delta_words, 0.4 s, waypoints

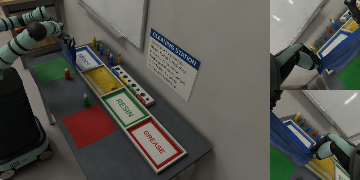R -406 860 1337, -3 100 5, 83 0 56, 1, tips 9 29 105, 18 37 104, 3 49 105. L -501 844 1477, 0 100 0, -82 0 -57, 0, tips 13 -26 105, 18 -39 105, 3 -38 106. Base. Camera 1066, 5 68 73, 100 -7 0

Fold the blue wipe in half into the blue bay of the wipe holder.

R right 24 down 27 away 18 cw 2 close 1t504504499i500499500m500500500 L right 24 down 26 away 18 cw 1t499495499i500502500m500501499 B500500500
